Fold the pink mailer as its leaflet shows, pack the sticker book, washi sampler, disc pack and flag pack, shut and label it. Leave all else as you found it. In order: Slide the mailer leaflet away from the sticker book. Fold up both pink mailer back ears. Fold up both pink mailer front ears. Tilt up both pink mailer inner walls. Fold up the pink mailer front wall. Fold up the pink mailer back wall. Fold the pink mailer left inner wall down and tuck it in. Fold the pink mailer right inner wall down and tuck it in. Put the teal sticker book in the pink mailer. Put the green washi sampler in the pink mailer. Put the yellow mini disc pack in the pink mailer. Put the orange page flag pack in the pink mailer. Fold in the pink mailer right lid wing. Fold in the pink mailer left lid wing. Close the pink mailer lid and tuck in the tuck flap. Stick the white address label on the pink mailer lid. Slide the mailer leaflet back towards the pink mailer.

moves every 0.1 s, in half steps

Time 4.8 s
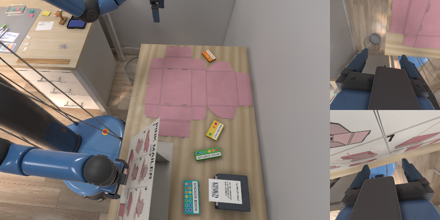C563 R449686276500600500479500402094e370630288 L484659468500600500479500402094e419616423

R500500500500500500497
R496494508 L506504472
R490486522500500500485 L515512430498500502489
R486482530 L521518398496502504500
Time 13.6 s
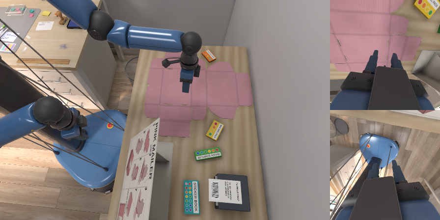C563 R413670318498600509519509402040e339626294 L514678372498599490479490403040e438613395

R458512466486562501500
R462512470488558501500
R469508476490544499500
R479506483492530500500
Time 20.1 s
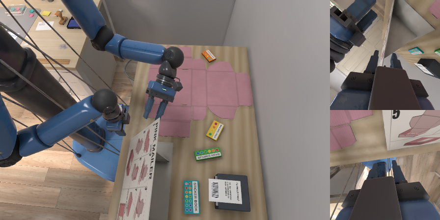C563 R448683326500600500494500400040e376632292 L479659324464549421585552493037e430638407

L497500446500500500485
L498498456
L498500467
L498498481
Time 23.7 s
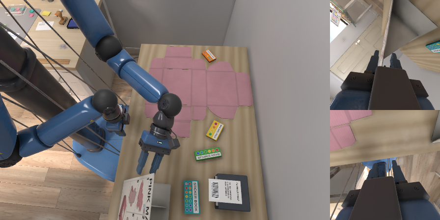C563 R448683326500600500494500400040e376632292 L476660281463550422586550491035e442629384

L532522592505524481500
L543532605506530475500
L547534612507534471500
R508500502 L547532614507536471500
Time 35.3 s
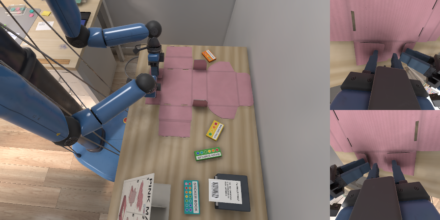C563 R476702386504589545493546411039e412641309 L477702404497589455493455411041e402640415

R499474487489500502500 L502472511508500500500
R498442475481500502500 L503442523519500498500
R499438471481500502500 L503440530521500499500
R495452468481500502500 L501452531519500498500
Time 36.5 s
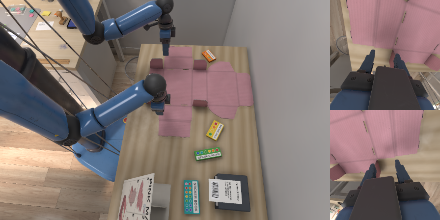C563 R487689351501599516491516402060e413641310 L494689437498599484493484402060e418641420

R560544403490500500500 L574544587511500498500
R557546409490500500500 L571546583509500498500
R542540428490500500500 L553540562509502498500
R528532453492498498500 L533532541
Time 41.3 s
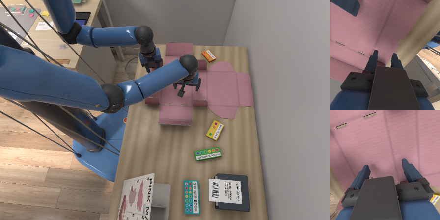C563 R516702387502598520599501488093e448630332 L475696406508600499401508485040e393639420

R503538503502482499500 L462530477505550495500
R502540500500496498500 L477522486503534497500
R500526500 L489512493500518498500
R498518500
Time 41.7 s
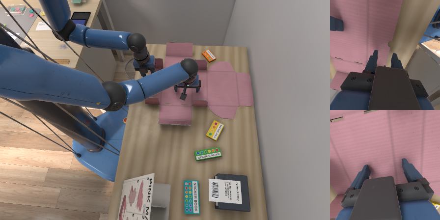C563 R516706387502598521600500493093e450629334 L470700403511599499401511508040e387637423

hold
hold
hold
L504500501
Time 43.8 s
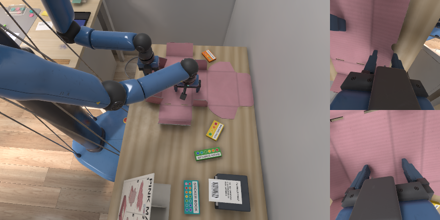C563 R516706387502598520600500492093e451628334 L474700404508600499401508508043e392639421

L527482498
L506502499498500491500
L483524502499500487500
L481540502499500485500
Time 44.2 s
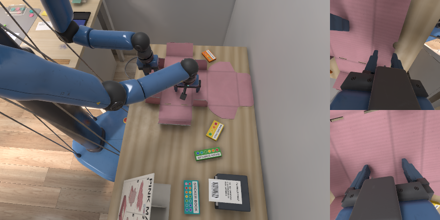C563 R516706387502598520600500492093e451628334 L474701404512599499401512508040e389638422

L489544504498500489500
L508528502
L523504499
L525484500
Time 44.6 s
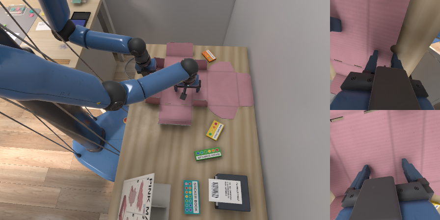C563 R516706387502598520600500492093e451628334 L473706404516599499402516508042e387638422

L523472499
L529462499
L535460498
L544462498492502498500
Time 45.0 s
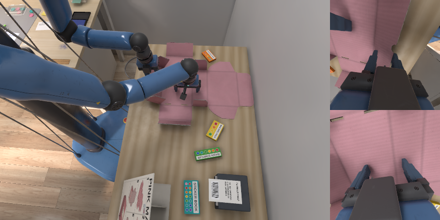C563 R516706387502598520600500492093e451628334 L476699404516599499402516508042e390638422

L552468498484502498500
L558478497478502497500
L556488497478504497500
R488536499 L548496499485502492500
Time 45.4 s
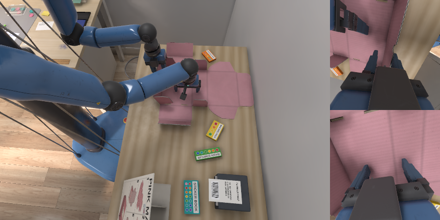C563 R516706387502598521600500492093e451628334 L486693403516598485402517508041e397640418

L537506501492500492500
L525524500497500497500
L514540501499500504489
L501544502501500513500
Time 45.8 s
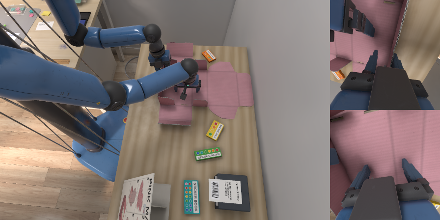C563 R516706387502598521600500492093e451628334 L490697402517597481402519508041e401640418

L495538503502500519477
L489536502503500523500
L487536503502500525470
L493528502500500516500
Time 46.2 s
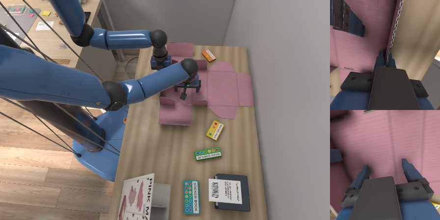C563 R516706387502598521600500492093e451628334 L487705403501599483400502508008e407641417

L503518503
L503518503500500502500
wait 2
R494518501
R500500502500502500500 L503520503
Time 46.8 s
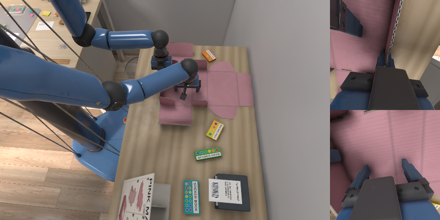C563 R516706387502598521600500492093e451628334 L487705403499599483400501508007e408641417

R507488498498502500500
R518480486496502499500
R536482463491500502500
R551486440485498503500
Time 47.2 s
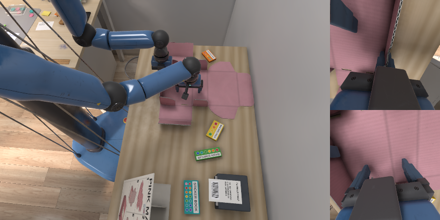C563 R521702381501599516600500492093e454627333 L487705403499599483400501508007e408641417

R556488427481498502500
R553490426481500502500
R532494436483502502500
R511496453485502501500
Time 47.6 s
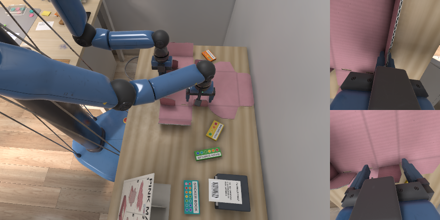C563 R529700367500600504600500492093e459624332 L487705403499599483400500508007e408641417

R502500476492502500500
hold
hold
hold
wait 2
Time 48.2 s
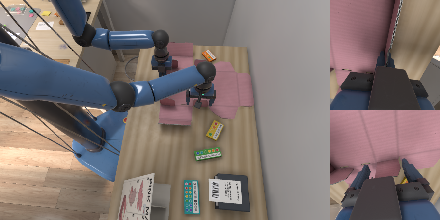C563 R529700364500600500600500491093e459625331 L487705403499599483400500508007e408641417

R506504501
R508506502
hold
hold
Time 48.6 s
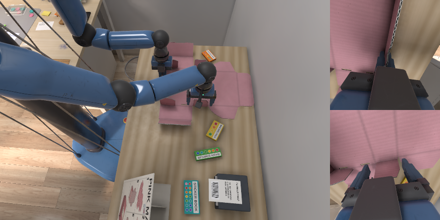C563 R530700364500600500600500491093e459624331 L487705403499599483400500508007e408641417

hold
R493502502
R483502502
R483504502
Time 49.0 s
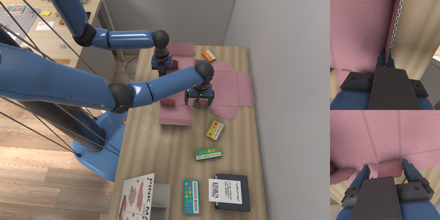C563 R528700364501600500600499491094e457626331 L487705403499599483400500508007e408641417

R487502503
R489504504
R489502504
R489496504
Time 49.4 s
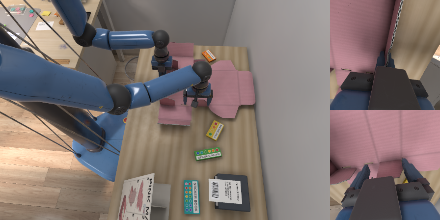C563 R526699364502600500600498491094e455627330 L487705403499599483400500509007e408641417

R487492503
R485490503
R479488501
R475486502
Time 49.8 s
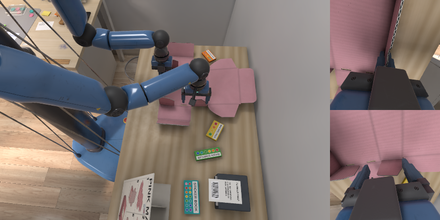C563 R524695365502600500600498491094e452629329 L487705403498599483400500510007e408641417

R472486504
R468488503
R464492504
R460496503
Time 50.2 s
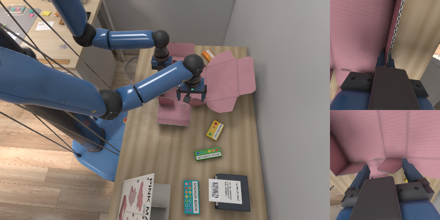C563 R517690365503600500600497491094e446632327 L487705403498599483401500510007e409641417

R460496505
R460500505
R462504503
R460508503
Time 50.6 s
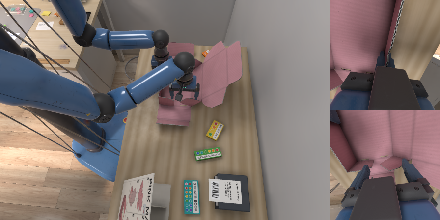C563 R511688366503600500600497491094e441634326 L487705403498599483401500510007e409641417

R460512503
R462516503
R467518502501500506486
R479520501
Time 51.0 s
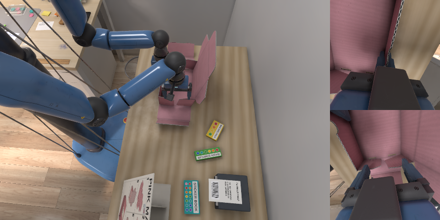C563 R503689367503600500600497491093e435637324 L487705403499599483401500510007e408641417

R492520500
hold
hold
hold
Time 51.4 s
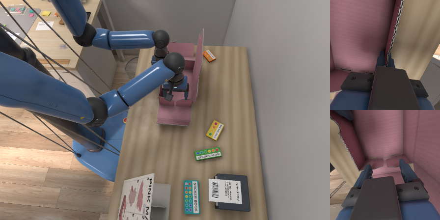C563 R502689367502600500600498491080e435637324 L487705403498599483400500510007e409641417

R504514499499500504500
hold
hold
L502510500500498500500
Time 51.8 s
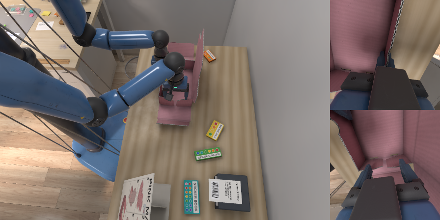C563 R502689367502600500600498491080e435637324 L487705403499599483400500510007e409641417

L504502501500500500517
L504500501
hold
hold
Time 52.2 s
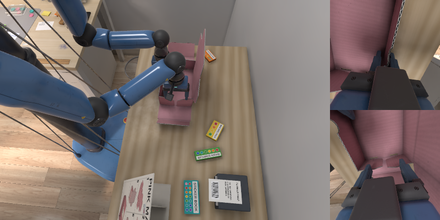C563 R503689367502600500600498491080e435637324 L487705403499599483401501510024e408641417

L500494500
L502458500
L502422500
L502418500
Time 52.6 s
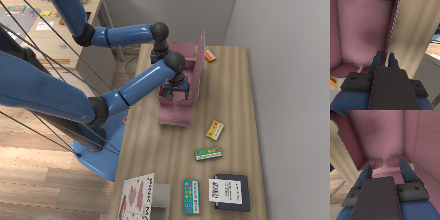C563 R503689367502600500600498491080e435637324 L487691403499599483400501510024e408641417

L503432505500496502497
L510456525495482505500
L521476550490468508500
L532488571486458509495
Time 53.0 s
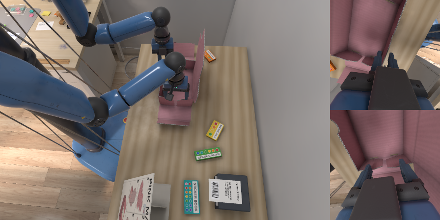C563 R503689367502600500600498491080e435637324 L490684411499597477400497492016e411641417

L539496585483452510488
L545502595483448510500
L550504602483446510500
L552508609481444510500
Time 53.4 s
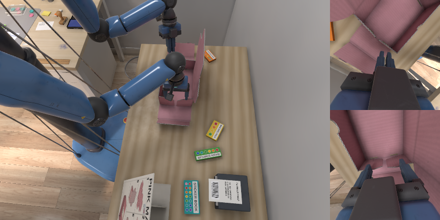C563 R503689367502600500600498491080e435637324 L499684433504593464412486455008e423640422

L554510611480444507500
L552514603480446507500
L548520592482446508503
L543536570482450506503
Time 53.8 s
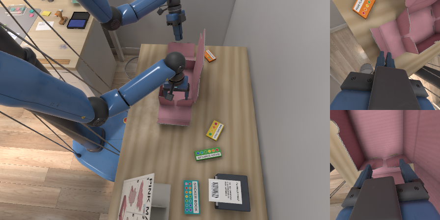C563 R503689367502600500600498491080e435637324 L510688455516587453439471426008e435636434

L539552544483452504503
L531560507485456505503
L524560477487462503495
L516550461489472502500
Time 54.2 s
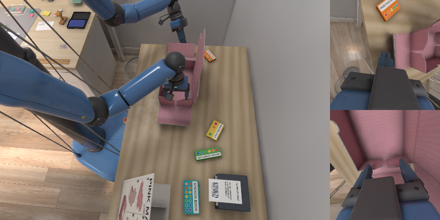C563 R503689367502600500600498491080e435637324 L516700455529581449465460415003e438634438

L508534457492480500500
L502516455
L498498456500498500507
L498480465
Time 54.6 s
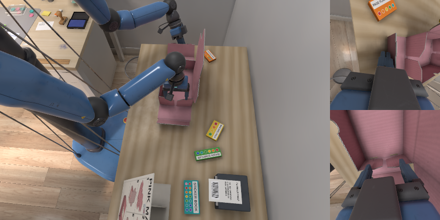C563 R503689367502600500600498491080e435637324 L516702446532580450470458414002e433637433

L500466473500500502525
L502458476
L504456476500500500533
L503460470
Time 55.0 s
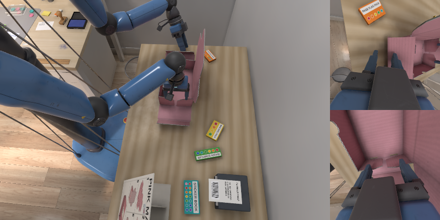C563 R503689367502600500600498491080e435637324 L516692441532580450471458414046e430638429

L503466462498500500514
L500474455
L500482449
L499490442499502498500
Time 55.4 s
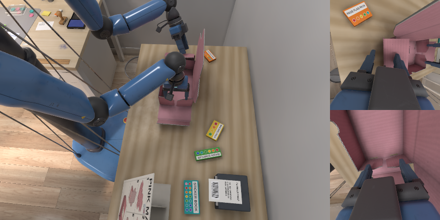C563 R503689367502600500600498491080e435637324 L515687430532580450471458414055e426639425

L498498440499500494500
L496504448504498493500
L496508458510494494500
L497510468516492494500
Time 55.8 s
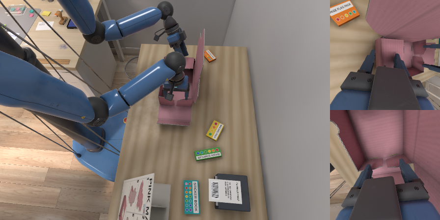C563 R503689367502600500600498491080e435637324 L514687419538581455471464411055e418641420

L498514475520490493500
L497518479520488493500
L498522483519488490500
L500526492515490489500
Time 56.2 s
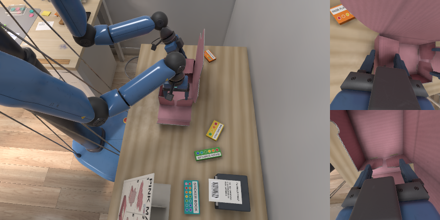C563 R503689367502600500600498491080e435637324 L513691415547583471477479405055e409641417

L500530498511492488485
L500534508514490493500
L500534516519488496490
L502530525523486497469
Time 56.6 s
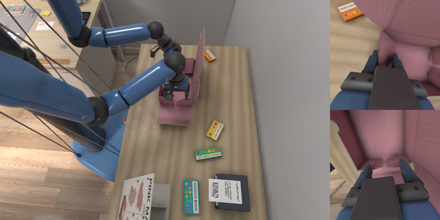C563 R503689367501600500600499491080e435637324 L513697417553583485484492402040e403641416

L502526525521488499460
L502514517513492499460
hold
hold
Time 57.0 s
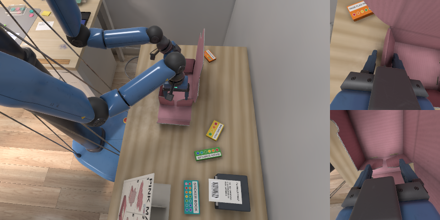C563 R503689367501600500600499491080e435637324 L513699420555583494489500401046e402640416

L501506502
hold
hold
hold
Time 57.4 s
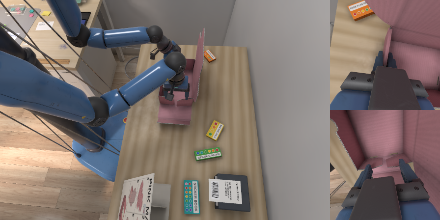C563 R503689367501600500600499491079e435637324 L513700421555583494489500401014e402640416

hold
hold
hold
L501518496501500502506
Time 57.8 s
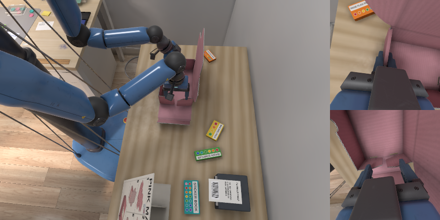C563 R503689367502600500600498491079e435637324 L513700421555583494489500401013e402641416

L499532494
L499542494
L498550493
L499542494
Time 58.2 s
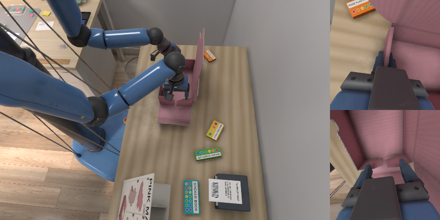C563 R503689367502600500600498491080e435636324 L513702421554584495490501401014e403640416

L499546494
hold
L502540492499502498500
hold
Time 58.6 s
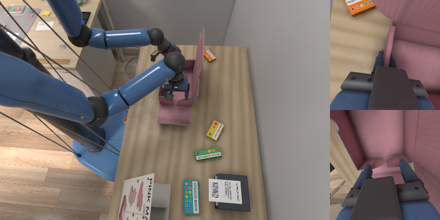C563 R503689367502600500600498491080e435636324 L513703421553585495490501401014e404641417

hold
R501494496501502502500 L502528492
R499476494503506503490 L502520492
R502474484511518498500
